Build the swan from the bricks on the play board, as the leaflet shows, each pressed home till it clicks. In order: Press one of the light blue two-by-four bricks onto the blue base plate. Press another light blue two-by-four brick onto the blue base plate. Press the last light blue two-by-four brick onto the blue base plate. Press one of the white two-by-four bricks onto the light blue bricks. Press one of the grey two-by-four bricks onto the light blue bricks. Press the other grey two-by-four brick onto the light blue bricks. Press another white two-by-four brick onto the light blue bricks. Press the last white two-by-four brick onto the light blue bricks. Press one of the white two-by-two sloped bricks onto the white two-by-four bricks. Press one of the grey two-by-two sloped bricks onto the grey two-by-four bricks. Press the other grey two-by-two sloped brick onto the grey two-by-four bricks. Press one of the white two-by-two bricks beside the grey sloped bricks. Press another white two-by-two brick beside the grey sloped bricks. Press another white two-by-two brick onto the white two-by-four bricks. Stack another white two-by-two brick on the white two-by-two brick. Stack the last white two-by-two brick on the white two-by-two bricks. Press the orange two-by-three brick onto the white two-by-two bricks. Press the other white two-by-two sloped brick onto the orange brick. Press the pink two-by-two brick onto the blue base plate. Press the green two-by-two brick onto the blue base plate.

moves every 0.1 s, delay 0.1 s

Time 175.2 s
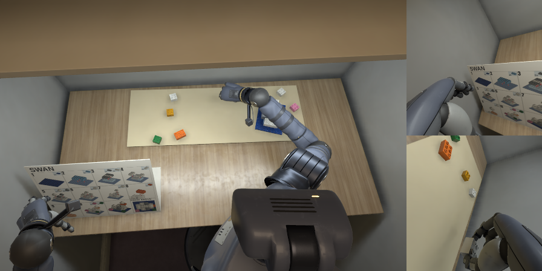C568 R537749394508582556401500514015t515526624i516567625m506545563r490543556l478542551e616730319 L399692264500600500573500432096t515512623i521394624m504394625r487393622l472396602e418683177

R547501474500503500500e531490453
R547501473499503500500e527488450
R546500473499503499500
R546501473500503499500
R545501474500503500500
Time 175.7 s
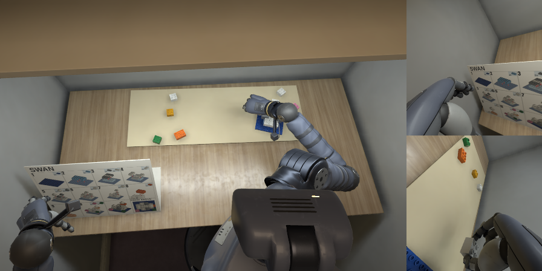C568 R562749379511583555402500519015t515526624i516567625m506545563r490543556l478542551e632723292 L399692264500600500573500432096t515512623i521394624m504394625r487393622l472396602e418683177

R541501478500503500500e504489450
R535502483500503499500e490503456
R525506489e486508468
R515508494e491504481
R508506498
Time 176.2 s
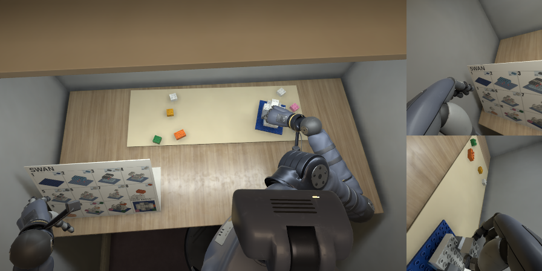C568 R582750368513582555403500524015t515526624i516567625m506545563r490543556l478542551e632719268 L399692264500600500573500432096t515512623i521394624m504394625r487393622l472396602e418683177

hold
hold
hold
R498502499500501500500
R498505499500502501500
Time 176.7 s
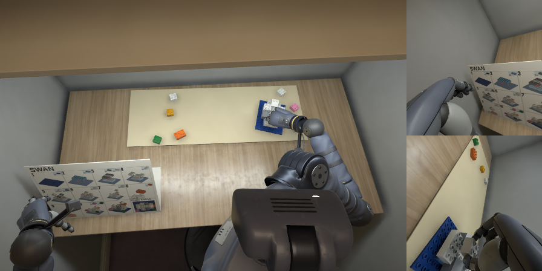C568 R584751367514582555403500524015t515526624i516567625m506545563r490543556l478542551e631719266 L399692264500600500573500432096t515512623i521394624m504394625r487393622l472396602e418683176

R499509499
R500511500
R500511501501500500500
R500510501
R500507501
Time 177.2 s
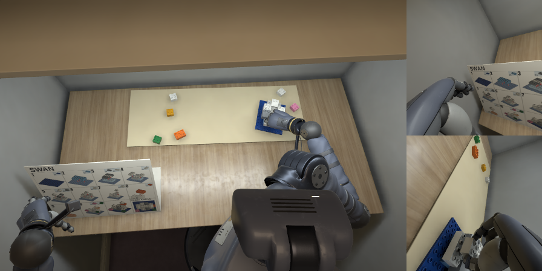C568 R584756367514582555403499525015t515526624i516567625m506545563r490543556l478542551e629721264 L399692264500600500573500432096t515512623i521394624m504394625r487393622l472396602e418683176

R500505500
R501505500
R501505500
R501507500
R501508501
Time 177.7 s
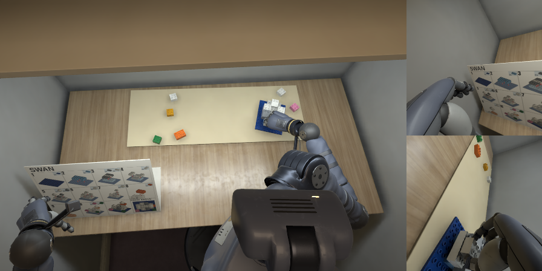C568 R584759367514582556403499525015t515526624i515567625m506545563r490543556l478542551e629722264 L399692264500600500573500432096t515512623i521394624m504394625r487393622l472396602e418683176

R501508501t504521494
hold
R501505501498500500500
hold
hold
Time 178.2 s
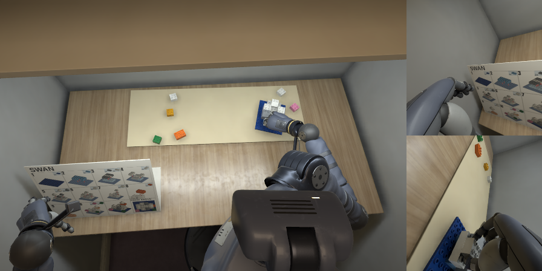C568 R583760367514582556403499525015t514526624i515567625m506545563r490543556l478542551e628722264 L399692263500600500573500432096t515512623i521394624m504394625r487393622l472396602e418683176

R500502500 L500500501
R498500499t504516496i502484496
R498500500500500500500t501506499i501495499
R499500499t499500500i500501500
R499500499t500499500i500503500
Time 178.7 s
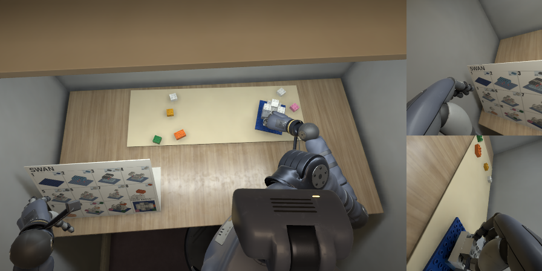C568 R583759367514582555403499525016t514525624i515566625m506545563r490543556l478542551e628722264 L399692264500600500573500432096t515512623i521394624m504394625r487393622l472396602e418683176

R499500500t500498500i500503500
Rt500497500i500504500 L500500500
Rt501496500i500505500m500499505r500500503l501498502
R501500500t501496500m500498507r500499504l500499503
Rt501498500m500498508r500498507l500498506
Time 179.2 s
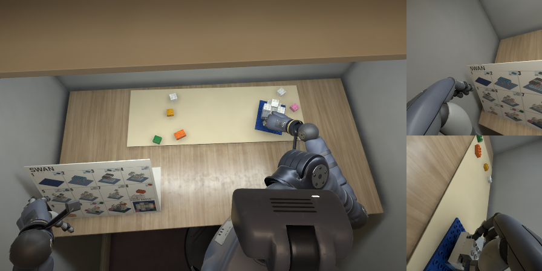C568 R583759367514582555403499525023t514521624i515572625m506545564r490543557l478541552e628722264 L399692264500600500573500432096t515512623i521394624m504394625r487393622l472396602e418683176

Ri500501500m500500506r500499504l500499504
Rr500501503l500500502 L500500501
R500499500r500500502l501500502
R500497500m500500501r500500502
R500490500m500500501l500500502
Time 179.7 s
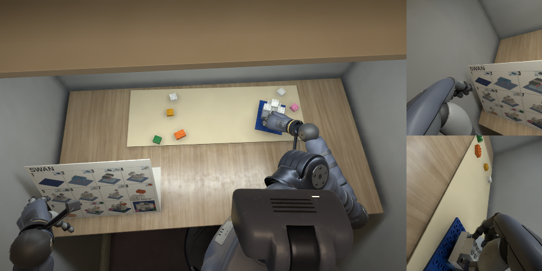C568 R583759367514582555403499525026t515519624i515575625m506544573r490542563l478540557e628722264 L399692264500600500573500432096t515512623i521394624m504394625r487393622l472396602e418683176

R499483501r500499501l500500501
R492476504498497500500r500499501e508498518
R484474510496493501500t500497500i500503500r500499501e512498535
R472480519494490501500e511500554
R462489526493489501500
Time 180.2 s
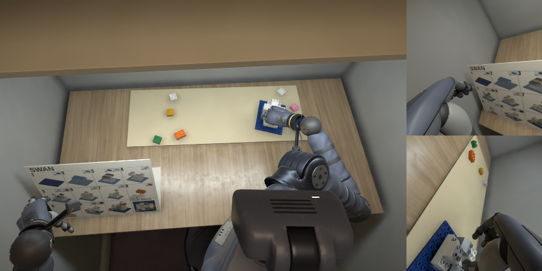C568 R580749369511584554402499521027t515518624i515576625m506544574r490540566l478539559e632720271 L399692264500600500573500432096t515512623i521394624m504394625r487393622l472396602e418683177

R458495529492488501500
R457498529492488500500 L500500500
R457499528493488500500
R456499528493488500500
R456499527493488500500
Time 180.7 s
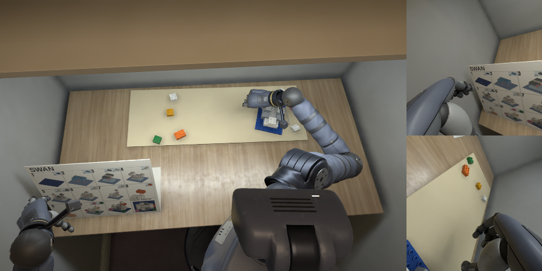C568 R557747384499591542400500499030t514516624i515578625m506544574r490540566l478539559e632719309 L399692264500600500573500432096t515512623i521394624m504394625r487393622l472396602e418683176

R455499526493488500500e473486558
R454500523493488499500e467487553
R454499520494489499500e464486548
R454499517495490499500e459493539
R453500515495491500500
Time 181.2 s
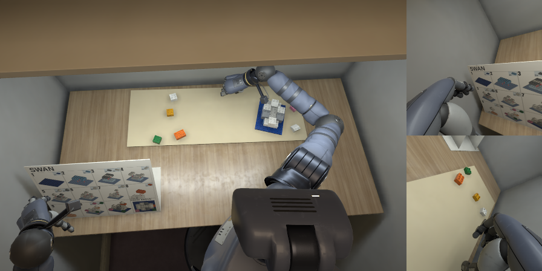C568 R533747398494596529403501477030t514516624i515578625m506544574r490540566l478539559e617710342 L399692264500600500573500432096t515512623i521394624m504394625r487393622l472396602e418683176

R449500511497494500500
R447499508
R447499506
R447500504 L500500499
R447502502500500501500 L500500499
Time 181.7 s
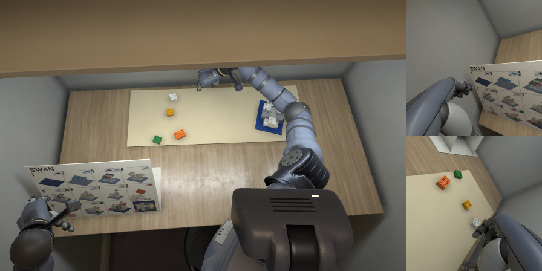C568 R506747404493597523405501469030t514516624i515578625m506544574r490540566l478539559e590714354 L399692264500600500573500432096t515512623i521394624m504394625r487393622l472396602e418683177

R448504501
R450509502
R452514502
R461520501
R472524500
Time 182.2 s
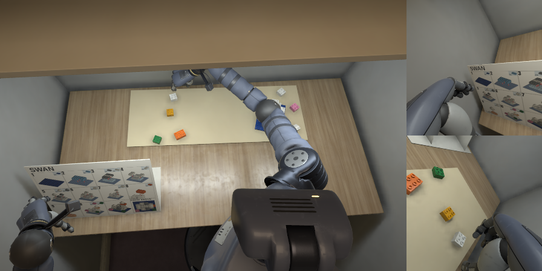C568 R478751406493597522405500469030t514516624i515578625m506544574r490540566l478539559e563714356 L399692264500600500573500432096t515512623i521394624m504394625r487393622l472396602e418683176

R484524500
R493520500
R499512500
hold
hold
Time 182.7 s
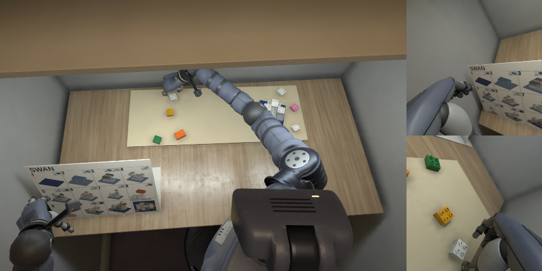C568 R470761407492597523405500469030t514516624i515578625m506544574r490540566l478539559e554715354 L399692264500600500573500432096t515512623i521394624m504394625r487393622l472396602e418683176

hold
R500507500
R500514500500499500500t501505500i500496500
R500516500t501506500i500495500
R500514500t500506500i500495500
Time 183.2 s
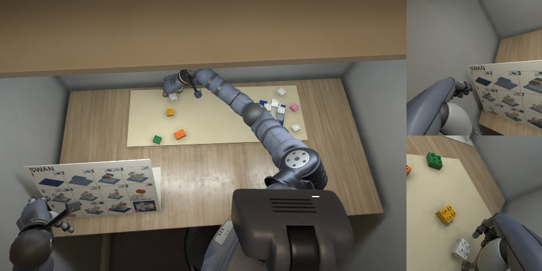C568 R470764406492597523405500468028t515517624i515577625m506544574r490540566l478539559e553716353 L399692264500600500573500432096t515512623i521394624m504394625r487393622l472396602e418683176

R500511500t500505500i500495500
R500508500t500504500i500495500
Rt500504500i500495500
Rt500504500i500495500
R500500500t500501500i500499500
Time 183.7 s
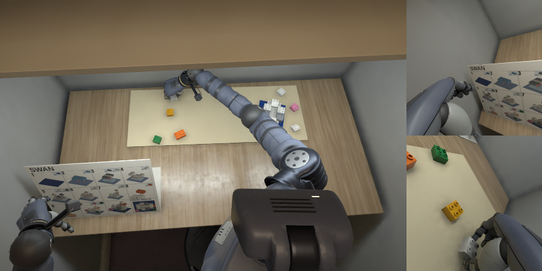C568 R470770407492597523405500468017t515524625i515569625m506544574r490540566l478539559e552717352 L399692264500600500573500432096t515512623i521394624m504394625r487393622l472396602e418683176

Rt501509498i501492498m500500499r500500499l500500499
R500499500500501500500t501517495i502484495m500500497r500500497l500500497
R500491500500503500500t502521493i503479493l501500497
R502481500501506500500m500500497r500500497
R507471497500511500500t502521494i503479494m500500497r500500497l501501498 L501500500
R515466495500517500500m500500497l501501498
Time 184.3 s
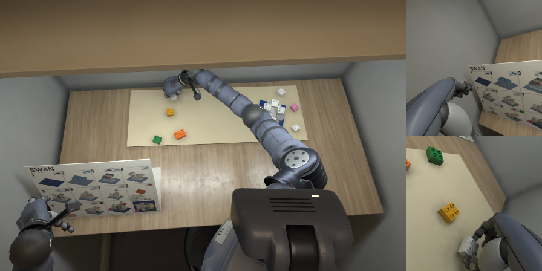C568 R470766407493597524404500472014t515527624i515567625m506544571r490540563l479539556e554717353 L399692264500600500573500432096t515512623i521394624m504394625r487393622l472396602e418683176

R527467491500521500500i503479493m500500497r500500497l500500498
R538472488500524500500m500500497l500500498
R546479486499526500500m500500497r500501497l500500498
R548485484499526500500
R550492484499526500500m500500497l500501498
